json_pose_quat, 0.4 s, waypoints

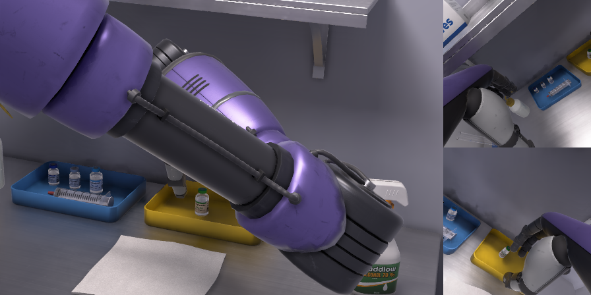R 774 -337 1053, 19 0 -98, 98 -1 19, 58, tips 26 40 217, 42 124 219, 11 124 219, -17 70 115, -37 69 104. L 656 86 1216, 0 0 -100, -100 0 0, 168, tips 26 18 216, 37 -182 218, 7 -183 219, -22 -184 213, -49 -181 180. Camera -506 -789 1640, 89 27 -36, 30 -95 5
{"right": {"position": [0.774, -0.337, 1.053], "rotation": [0.068, 0.707, 0.701, 0.067], "gripper": 0.058, "thumb": [0.026, 0.040, 0.217], "index": [0.042, 0.124, 0.219], "middle": [0.011, 0.124, 0.219], "ring": [-0.017, 0.070, 0.115], "little": [-0.037, 0.069, 0.104]}, "left": {"position": [0.656, 0.086, 1.216], "rotation": [0.002, 0.707, -0.707, -0.001], "gripper": 0.168, "thumb": [0.026, 0.018, 0.216], "index": [0.037, -0.182, 0.218], "middle": [0.007, -0.183, 0.219], "ring": [-0.022, -0.184, 0.213], "little": [-0.049, -0.181, 0.180]}}

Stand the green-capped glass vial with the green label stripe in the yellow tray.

{"right": {"position": [0.765, -0.336, 1.051], "rotation": [0.057, 0.706, 0.704, 0.053], "gripper": 0.057}, "left": {"position": [0.657, 0.086, 1.216], "rotation": [0.001, 0.707, -0.707, 0.000]}}
